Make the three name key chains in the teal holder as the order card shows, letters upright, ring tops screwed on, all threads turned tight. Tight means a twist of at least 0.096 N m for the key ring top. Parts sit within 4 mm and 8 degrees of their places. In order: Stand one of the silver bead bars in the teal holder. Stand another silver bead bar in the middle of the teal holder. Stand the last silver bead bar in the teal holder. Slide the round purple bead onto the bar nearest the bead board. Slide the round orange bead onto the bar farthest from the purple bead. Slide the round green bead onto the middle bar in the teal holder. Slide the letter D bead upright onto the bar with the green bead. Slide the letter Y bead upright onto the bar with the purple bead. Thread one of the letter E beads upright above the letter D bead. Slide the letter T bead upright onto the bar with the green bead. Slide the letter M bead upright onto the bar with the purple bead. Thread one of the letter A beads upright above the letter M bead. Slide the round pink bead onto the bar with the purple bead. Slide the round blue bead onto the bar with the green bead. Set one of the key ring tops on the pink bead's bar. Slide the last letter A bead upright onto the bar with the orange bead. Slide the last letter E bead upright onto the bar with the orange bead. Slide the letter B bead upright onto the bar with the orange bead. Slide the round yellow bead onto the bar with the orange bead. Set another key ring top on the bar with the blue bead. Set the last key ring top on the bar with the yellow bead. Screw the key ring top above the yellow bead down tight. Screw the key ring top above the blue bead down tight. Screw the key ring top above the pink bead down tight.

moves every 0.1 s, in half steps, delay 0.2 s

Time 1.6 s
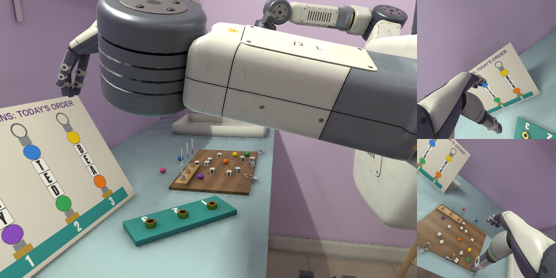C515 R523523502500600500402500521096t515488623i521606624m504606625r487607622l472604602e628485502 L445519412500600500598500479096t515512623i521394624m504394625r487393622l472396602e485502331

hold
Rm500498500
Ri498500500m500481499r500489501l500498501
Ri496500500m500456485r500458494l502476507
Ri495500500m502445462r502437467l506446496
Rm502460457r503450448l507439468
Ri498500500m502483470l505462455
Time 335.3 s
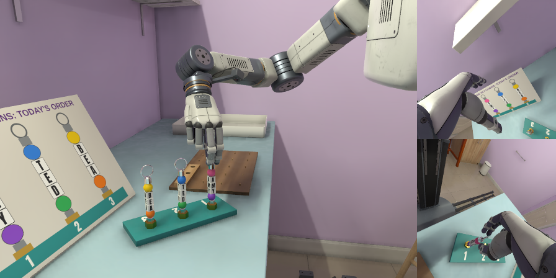C515 R500558422500600500530500405024t515527624i523565625m506566625r490540566l479539559e552517493 L445469412500600500598500479096t515512623i521394624m504394625r487393622l472396602e485452331

R502500499500440500500t500504500i500496500m500496500
R502500499502460499500t500504500i500496500m500496500e468482482
R500500500502476499500t500504500i500496500m500496500e475476494
Rt500504500i500496500m500495500
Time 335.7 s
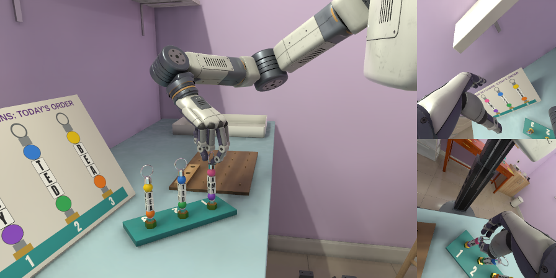C515 R499558422500600499578499438015t515531624i524561625m506561625r490540566l479539559e540515484 L445469412500600500598500479096t515512623i521394624m504394625r487393622l472396602e485452331

R500500500500496500500t500504500i500496500m500495500
Rt500504500i500495500m500495500
Rt500504500i500495500m500495500
Rt500504500i500496500m500496500
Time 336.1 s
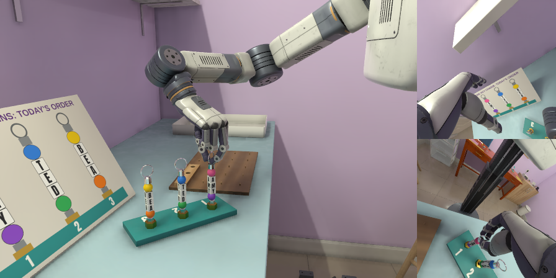C515 R499558422500600500585500447005t515536624i524556625m506556625r490540566l479539559e536512484 L445469412500600500598500479096t515512623i521394624m504394625r487393622l472396602e485452331

R500500500500502500500t500504500i500497500
R500500500500524500500t500503499i500498499m500498499
R500500500500558500500t501510496i498495498m499495497r500501498l500500498
R501500502500586500500t502518492i497492496m499491494r500500497l501500497
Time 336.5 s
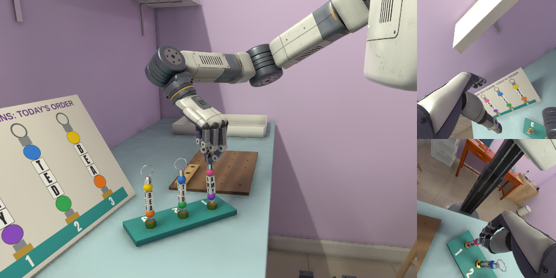C515 R500557422500600500585500447000t515540625i524551626m506552626r490540566l479539559e537512484 L445469412500600500598500479096t515512623i521394624m504394625r487393622l472396602e485452331

R501500502500602500500t502519492i498491496m499490494
R501500502500610500500i498491496m499490495r500500497l501501497
R500498500500614500500r500500497e585498552
R500498500501612502500r500500497l500500498
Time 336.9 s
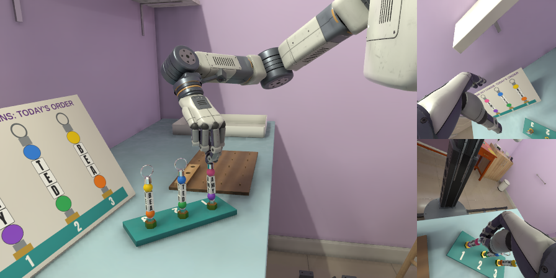C515 R500558421501600500543500410000t515543623i523550625m506551624r490540563l479539557e548515492 L445469412500600500598500479096t515512623i521394624m504394625r487393622l472396602e485452331

R500498500501608502500r500500497l500500498e573510527
R502498499501606502500l500500498e572550493
R500498500501608502500r500501497l500501498e564570471
R500498500501610502500
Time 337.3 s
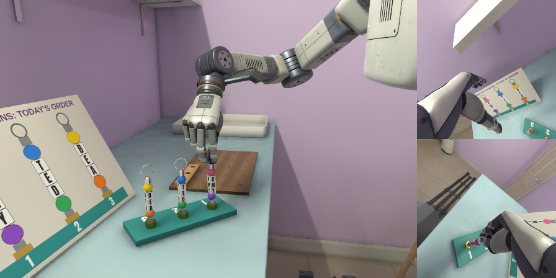C515 R500558422501600501473501404000t515543623i523550625m504550625r491540560l479540554e564515500 L445469412500600500598500479096t515512623i521394624m504394625r487393622l472396602e485452331

R500498500503610501500l500501499
R500498500503612501500r499501499l500501499
R499500498503614501500
R499498498502610499500r499501499
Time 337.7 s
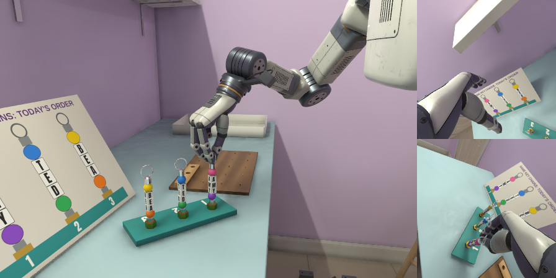C515 R500558422501600500408501461000t515543623i523550625m504550625r491541557l479541552e574530492 L445469412500600500598500479096t515512623i521394624m504394625r487393622l472396602e485452331

R501498497502600499500r500501499
R501498497504576499500
R502498499504538499500r500501499
R502500499502512499500
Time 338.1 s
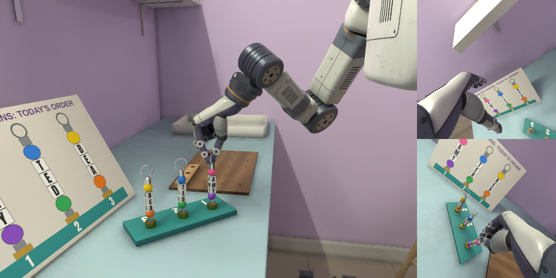C515 R499558422500600499405501530000t514543623i523550625m504550625r490542556l478542551e571544471 L445469412500600500598500479096t515512623i521394624m504394625r487393622l472396602e485452331

Rt502514494i498492497m501492495
Rt501510496i499494497m501493496
hold
Rt501508497i499495498m500495497
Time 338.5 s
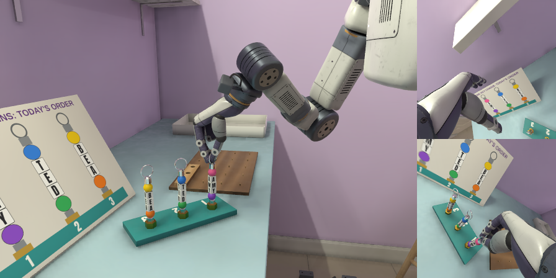C515 R500558422500600500415500553000t515543623i523550625m504550625r490543556l478542551e569546465 L445469412500600500598500479096t515512623i521394624m504394625r487393622l472396602e485452331

R500500500500496500500t500504499i499498500m500498499
R500500500500492500500t500499500i500501500m500501500
R500500500499486498500t500498500i499503500m500503500
R500500500499476498500t500496500i500506500m499505500
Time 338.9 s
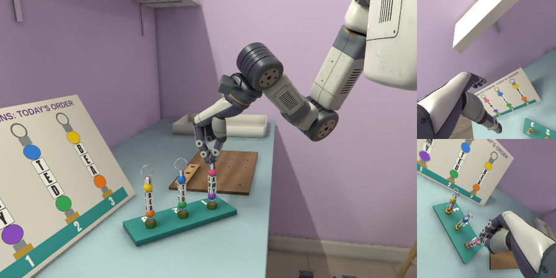C515 R499558421500600500415500552000t515542623i524550625m505550624r490543556l478542551e569546465 L445469412500600500598500479096t515512623i521394624m504394625r487393622l472396602e485452331

R500498500500456500500t500483500i500517500m499516500r500498503l501498502
R501500502500434500500i500516500m500517500r500498506l500498506
R499500503498414501500i500513500r500499504l500499504e521448594
R499500503498402501500t500495501m501506501r500500503l500499503
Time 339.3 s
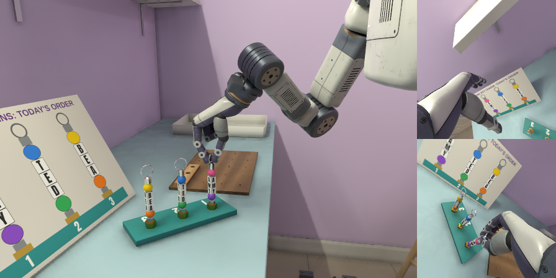C515 R500558421501600500406501534007t515536624i523558625m505558625r490542556l478541551e571544471 L445469412500600500598500479096t515512623i521394624m504394625r487393622l472396602e485452331

R501498502498396501500m501502501r500500502l500500502
R500498500497390499500
R500498500497390499500r500500502l501500502
R498498501496392499500r500500502l501500502
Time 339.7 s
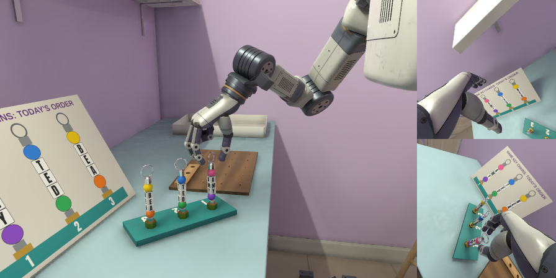C515 R500558422501600501406501466033t514523624i523571625m506571625r490541562l478539556e574531490 L445469412500600500598500479096t515512623i521394624m504394625r487393622l472396602e485452331

R496500501496392499500r500500502
R496500501496390501500t501505500i500498501m500496500r500499502l500500501
R497498499498388501500t501506500i500491501m500495500e428492471
R499498498497388499500t500506500i500495500m500495500r500500501
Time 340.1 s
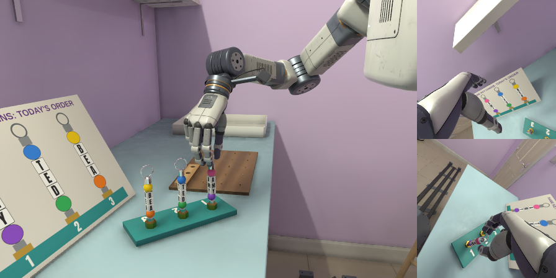C515 R500558422501600501460501408033t514523625i523571625m506571625r490541564l479539559e566519499 L445469412500600500598500479096t515512623i521394624m504394625r487393622l472396602e485452331

R501500497499390498500t500506500i500493500m500495500
R500500500499394498500t500502499i500496499m500499499
R500498500499410498500t501511497i499492498m500494498r500500499l500500499
R500498500500430500500t500504499i500498499m500498499r499500500l501500500
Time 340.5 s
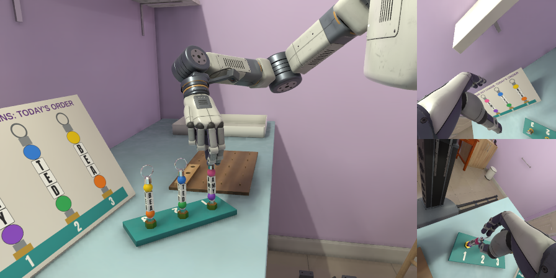C515 R500558422500600500539500408020t515530625i524564626m506565626r490540566l479539559e550517491 L445469412500600500598500479096t515512623i521394624m504394625r487393622l472396602e485452331

R501500502502450499500t501510498i499496499m500495499r500500498l500500499e460480478
R501500504502468499500t499497501i501501501m500500501r500500501l500500501e470472494
R501500504500484500500t499500501i501498501m500498501
R501500502500496500500t499499502i501498501m500497501
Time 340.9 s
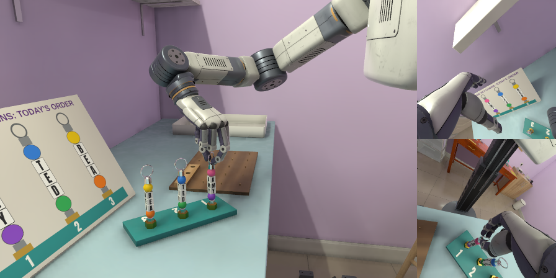C515 R500558422500600499579500439008t516537623i523558625m506561624r490540565l479539559e539514484 L445469412500600500598500479096t515512623i521394624m504394625r487393622l472396602e485452331

Rt500502501i500495500
Rt500504500i500494500m500496500
R500500500500502500500t500505500i500495500m500495500
Rt500505500
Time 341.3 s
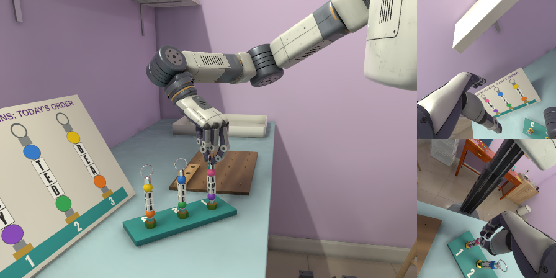C515 R500558422500600500585500447004t515538625i524556626m506558625r490540566l478539560e537512484 L445469412500600500598500479096t515512623i521394624m504394625r487393622l472396602e485452331

R500500500500502500500t500503500m500495500
R500500500500502500500t501510496i498493498m500496498r500500499l501500499
R500500500500512500500t503522489i496487494m499491494r500500497l501500497
R500500500500526500500t504532482i495482491m499486491
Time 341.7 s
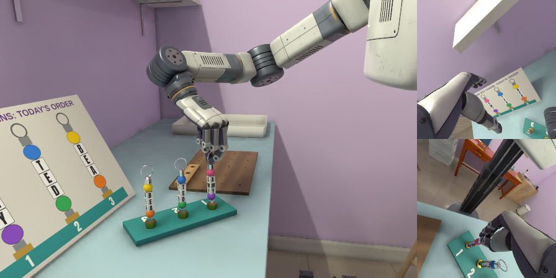C515 R500558422500600500584500446000t515542625i524552626m506553626r490540566l478539560e537512484 L445469412500600500598500479096t515512623i521394624m504394625r487393622l472396602e485452331

R500500500500550500500t504529484r500500497l501500497
R502500499500576500500t505527486i496483492r500500497l501500498
R500500500501588502500t505526486i497482491l501500498e565504549
R500500500501590502500r500500497l500500498
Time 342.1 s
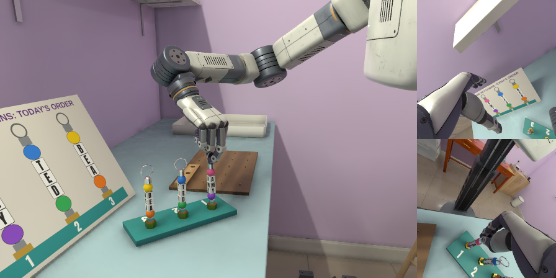C515 R500558422501600500576499435000t514546622i522550625m505552624r490540563l479539557e541513487 L445469412500600500598500479096t515512623i521394624m504394625r487393622l472396602e485452331

R498498501501576502500
R498498501501554502500r500501497l500500498
R498498501501542502500
R498498501501540502500
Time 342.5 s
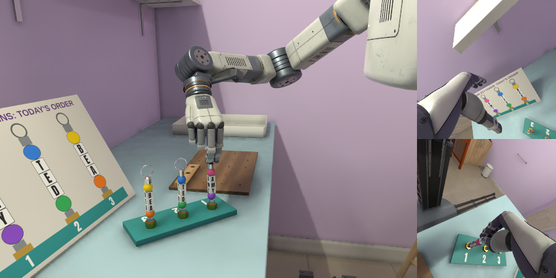C515 R500558421501600500518500402000t514546622i522550625m504552624r490540560l479539554e554514496 L445469412500600500598500479096t515512623i521394624m504394625r487393622l472396602e485452331

R498498501503540501500i496483492r500501498l500501499
R499500503503540501500
R499500503503540501500
R501500502503538501500i495485492m501485491r499501499l500501499
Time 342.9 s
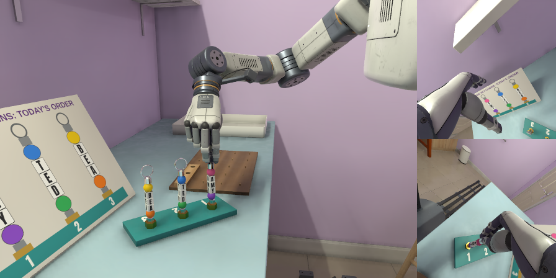C515 R500558421501600499491499400000t513546622i522550625m504552624r490541558l479539553e560514499 L445469412500600500598500479096t515512623i521394624m504394625r487393622l472396602e485452331

R500500500503540501500
R499500503503540501500
R499498503503540501500
R499498503502540499500
